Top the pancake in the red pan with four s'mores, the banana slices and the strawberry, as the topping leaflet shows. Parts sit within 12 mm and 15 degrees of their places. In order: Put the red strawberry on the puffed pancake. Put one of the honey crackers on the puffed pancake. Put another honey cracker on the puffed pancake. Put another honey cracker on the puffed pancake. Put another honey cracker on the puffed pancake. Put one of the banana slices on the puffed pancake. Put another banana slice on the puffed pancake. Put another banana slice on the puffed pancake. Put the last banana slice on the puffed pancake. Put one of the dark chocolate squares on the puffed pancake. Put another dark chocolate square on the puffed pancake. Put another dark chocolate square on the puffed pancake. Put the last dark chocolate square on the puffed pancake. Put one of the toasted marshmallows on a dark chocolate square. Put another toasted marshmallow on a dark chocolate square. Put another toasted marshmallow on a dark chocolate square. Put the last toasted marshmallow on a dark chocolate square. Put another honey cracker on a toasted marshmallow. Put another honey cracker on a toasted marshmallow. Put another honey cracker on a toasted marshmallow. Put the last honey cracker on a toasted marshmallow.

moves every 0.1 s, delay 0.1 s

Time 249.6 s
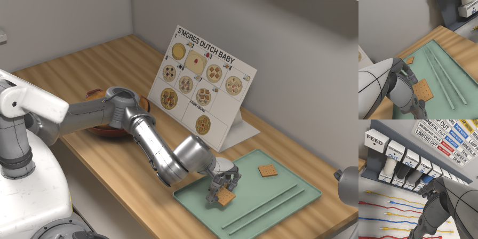C535 R611729463499600500597500524104t509490633i525612635m507613635r489613631e540699385 L529768551500600500428501430027t514481623i517422623m507453572r489455564e453729600

L471481539499507501500
L468491543500510501500
L468495544500511500500
L467498544500511500500e437483528
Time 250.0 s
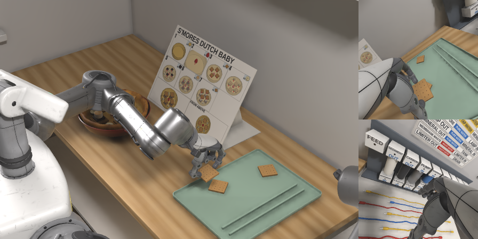C535 R611729463500600500597500524104t509490633i525612635m507613635r489613631e540699385 L517761567500600500421500439027t514481623i517422623m507453572r489455564e436722613

L467499544500512500500e436478523
L468499544500512500500
L468500544500512500500
L467499544499512500500
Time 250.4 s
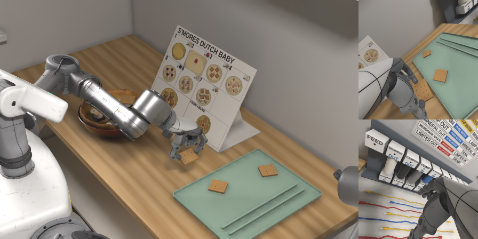C535 R611729463500600500597500524104t509490633i525612635m507613635r489613631e540699385 L503761586500600500411500454027t514481623i517422623m507453572r489455564e409713623

L467499544499512500500
L468499544500512500500
L468499544500511500500
L468499544500511500500
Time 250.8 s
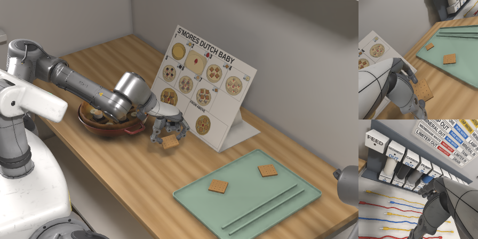C535 R611729463500600500597500524104t509490633i525612635m507613635r489613631e540699385 L489761604500600500404500471027t514481623i517422623m507453572r489455564e382701624

L468499543499512500500
L468499543499512500500
L468499544500511499500
L468499544500511500500
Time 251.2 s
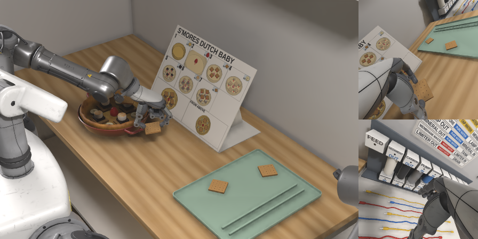C535 R611729463500600500597500524104t509490633i525612635m507613635r489613631e540699385 L476761623500600500401500488027t514481623i517422623m507453572r489455564e367687619

L468500543500512501500
L468500543500512501500
L468501543500512500500
L470503540500510500500
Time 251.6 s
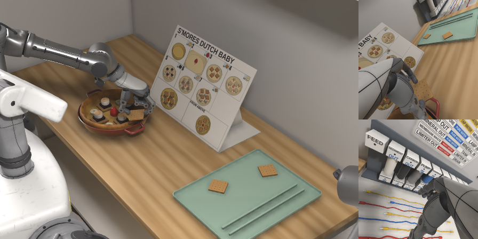C535 R611729463500600500597500524104t509490633i525612635m507613635r489613631e540699385 L462762642500600500400500505027t514481623i517422623m507453572r489455564e361680616

L472506537500508501500
L475511532500505501500
L480515525
L488519514
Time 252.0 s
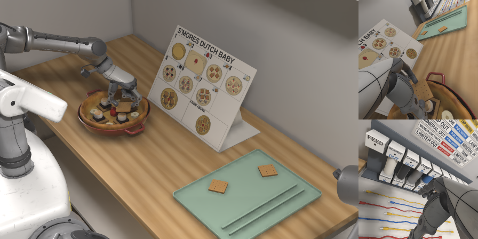C535 R611729463500600500597500524104t509490633i525612635m507613635r489613631e540699385 L451765657500600499401500514027t514481623i517422623m507453572r489455564e361681616

L495519505e508509505
L498516500
L499510499t500497499i500503499
Lt500499500i500501500
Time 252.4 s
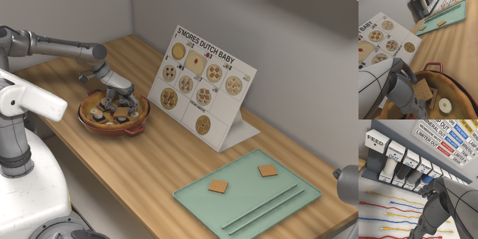C535 R611729464500600500597500524104t509490633i525612635m507613635r489613631e540699385 L449773660500600499401500515027t514481623i517422623m507453572r489455564e363684617

Lt500500501i500499500
L500500499t500501501
Lt500501502i500499500
Lt500501501i500498500
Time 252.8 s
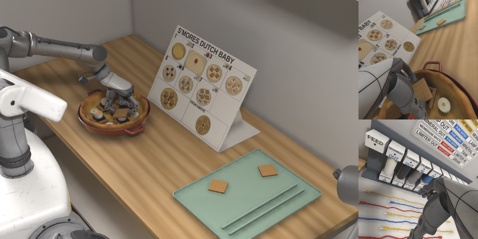C535 R611729463500600500597500524104t509490633i525612635m507613635r489613631e540699385 L449774660500600500401500515029t514482624i517421623m507453572r489455564e363685618

Lt499503504i499497501
Lt499505504i500496502
Lt499505503
Lt500503500i500496503m500500502r500501502
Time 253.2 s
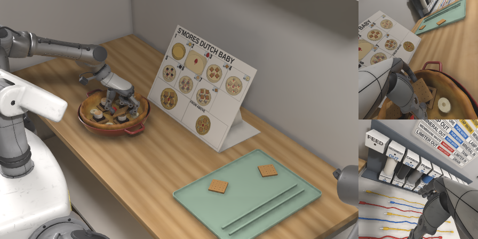C535 R611729463500600500597500524104t509490633i525612635m507613635r489613631e540699385 L449774660500600500401500515035t513486628i517417625m507453572r489455564e363685618

Lt500500499m500500503r500501503
Lt501498498m500500505r500501504
Lm500500505r500500504
Lm500500504r500500503
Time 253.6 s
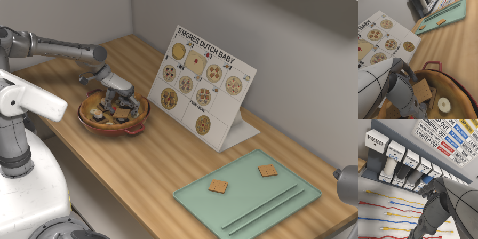C535 R611729463500600500597500524104t509490633i525612635m507613635r489613631e540699385 L449774660500600500401500515036t513486627i516413627m507453576r489457568e363685618

Lm500500503r500500502
Lr500500502
Lr500500501
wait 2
L500499498
hold
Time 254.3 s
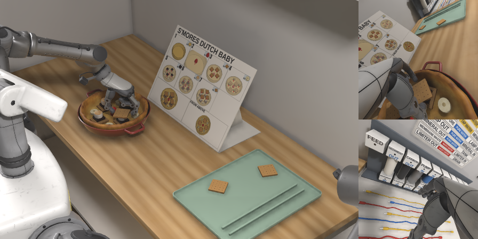C535 R611729463500600500597500524104t509490633i525612635m507613635r489613631e540699385 L449774660500600500401500515036t513486627i516413627m507453580r489456571e363685618

L500498498
hold
hold
L499499499
L499494499
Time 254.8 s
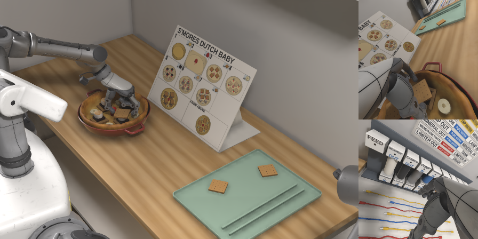C535 R611729463500600500597500524104t509490633i525612635m507613635r489613631e540699385 L449774660500600500401500515036t513486627i516413627m507453580r489456571e363685618

L499485499
L506476492
L518472479500498500500
L527476469500493500500
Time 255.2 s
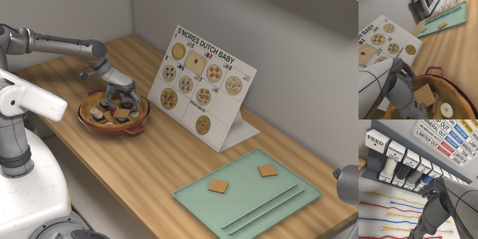C535 R611729464500600500597500524104t509490633i525612635m507613635r489613631e540699385 L451767658500600500401500514036t513486627i516414627m507453580r489456571e362682617

L532484465500487500500
L533492463500483500500
L532497463500481499500
L532498464500481499500
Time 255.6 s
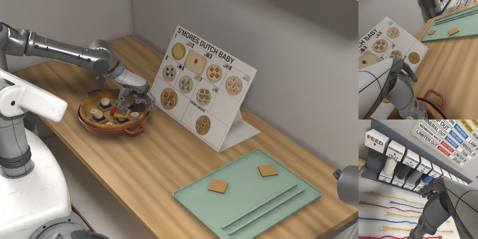C535 R611729463500600500597500524104t509490633i525612635m507613635r489613631e540699385 L465761644498600500400498494036t513485627i516414627m507453580r489456571e362680616

L531500464500482499500
L531500465501482499500i500500501
L531500465501481499500
L532499465500480499500e532528512
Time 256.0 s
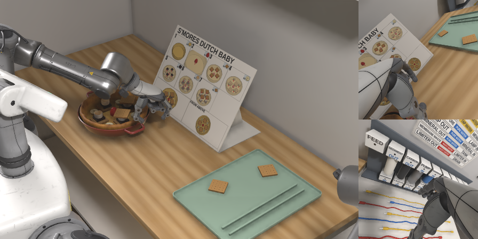C535 R611729463500600500597500524104t509490633i525612635m507613635r489613631e540699385 L478761629499600500406499467036t513485627i516413628m507453580r489456571e367686619

L532499466500481499500
L531499466500482499500
L531500465500481500500
L531499465501481500500
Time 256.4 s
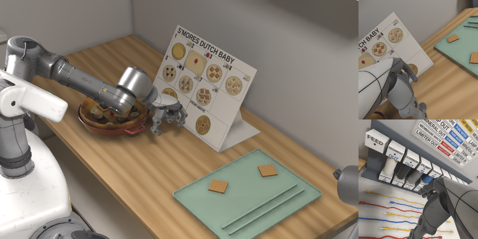C535 R611729463500600500597500524104t509490633i525612635m507613635r489613631e540699385 L492761615500600499419500442036t513485627i516413628m507453580r489456571e382699624

L531499465501482500500e562527498
L531500465500482500500e565523493
L531501465500481501500e567521488
L531502465500481501500e567519483
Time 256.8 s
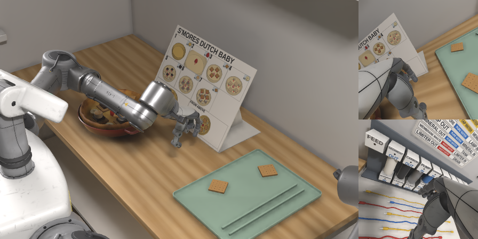C535 R611729463500600500597500524104t509490633i525612635m507613635r489613631e540699385 L506761600501600500438500422036t513485627i516413628m507453580r489456571e407710624

L530504466500481501500
L531508465500483501500e562511475
L532514463500485501500e560497473
L528521468501489500500e549494475
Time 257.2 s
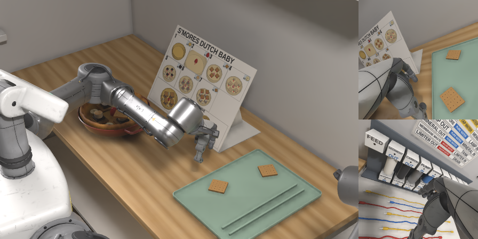C535 R611729463500600500597500524104t509490633i525612635m507613635r489613631e540699385 L520764586500600499461499408036t513485627i516413628m507453580r489456571e433717616

L519528479501495500500e530505481
L509530489e514515488
L502524497e504514494
L498515500
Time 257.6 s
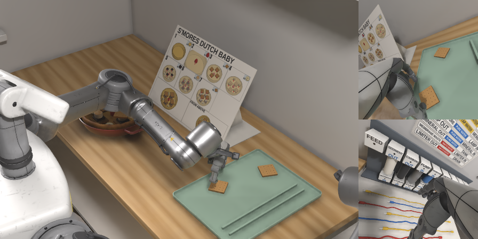C535 R611729463500600500597500524104t509490633i525612635m507613635r489613631e540699385 L528775577499600500467500405036t513485627i516413628m507453580r489456571e448718607

hold
hold
hold
hold
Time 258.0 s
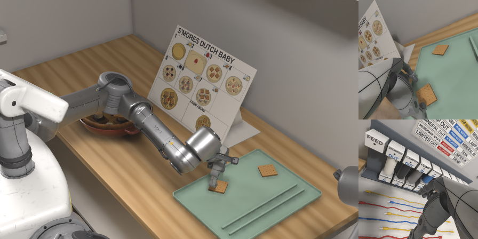C535 R611729463500600500597500524104t509490633i525612635m507613635r489613631e540699385 L528778577500600500467500406036t513485627i516413628m507453580r489456571e448720607

hold
hold
L498500502
hold
hold
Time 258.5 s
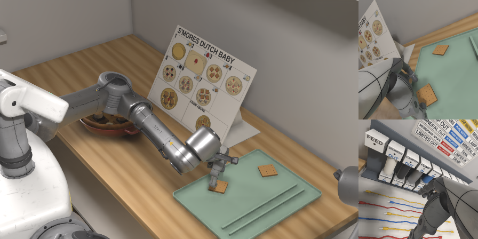C535 R611729463500600500597500524104t509490633i525612635m507613635r489613631e540699385 L528778578500600500467500406036t513485627i516413628m507453580r489456571e448720607

hold
L498504499
L498509498
L498512499
L498513500
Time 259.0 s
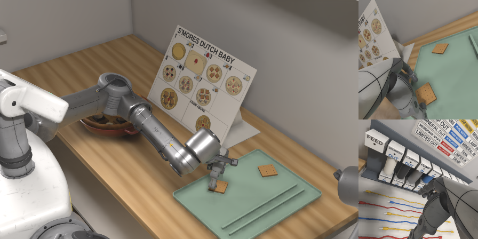C535 R611729463500600500597500524104t509490633i525612635m507613635r489613631e540699385 L528781577500600500467500406036t513485627i516413628m507453580r489456571e448722607

L498512500
L498509500
L499506500
L499503500
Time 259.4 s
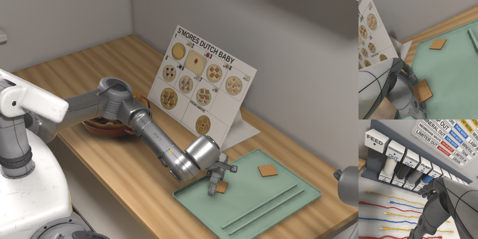C535 R611729463500600500597500524104t509490633i525612635m507613635r489613631e540699385 L527785577500600500467500406036t513485627i516413628m507453580r489456571e447724606

Li500499500
hold
L499503501t500498498i500501498
Lt501495496i500505496
Lt502491497i501508497
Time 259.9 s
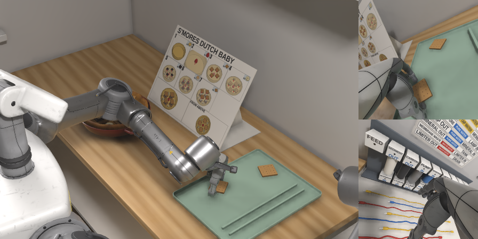C535 R611729463500600500597500524104t509490633i525612635m507613635r489613631e540699385 L527785577500600500467500406036t513486626i516413627m507453580r489456571e447725606

L498501500t502491498i501505498
Lt500500502i500499500
Lt499501503i500503500m500500498r500500499
Li500505499m500500496r500500497
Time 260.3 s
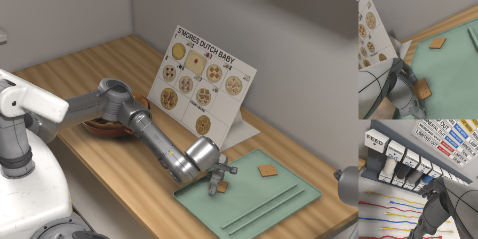C535 R611729463500600500597500524104t509490633i525612635m507613635r489613631e540699385 L527786577500600500467500406028t515479623i517417624m507453580r489456571e447725606

L499499500t499500500r500500497
L499499500m500500497r500500497
L499496500t500497498i501504499m500500497r500500497
L498491500t500496498m500500497r500500497
